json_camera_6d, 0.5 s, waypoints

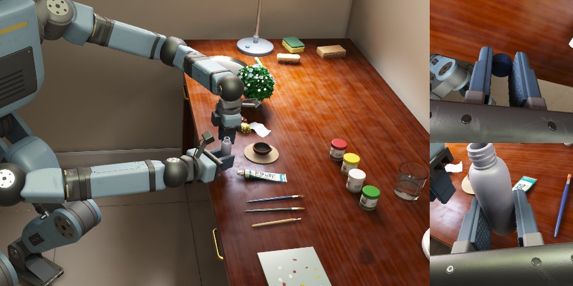R 28 42 1509, 77 -20 61, 62 48 -63, 27. L 35 -15 1671, -6 82 57, 30 56 -77, 21. Camera 1014, 6 -82 -57
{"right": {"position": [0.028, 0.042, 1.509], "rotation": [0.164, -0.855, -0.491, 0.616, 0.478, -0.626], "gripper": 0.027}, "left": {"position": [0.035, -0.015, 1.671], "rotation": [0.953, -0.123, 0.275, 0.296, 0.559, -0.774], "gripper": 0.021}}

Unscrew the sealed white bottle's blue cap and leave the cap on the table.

{"right": {"position": [0.028, 0.042, 1.508], "rotation": [0.161, -0.857, -0.490, 0.617, 0.475, -0.628], "gripper": 0.021}, "left": {"position": [0.033, 0.032, 1.706], "rotation": [0.954, -0.122, 0.273, 0.294, 0.560, -0.775], "gripper": 0.013}}
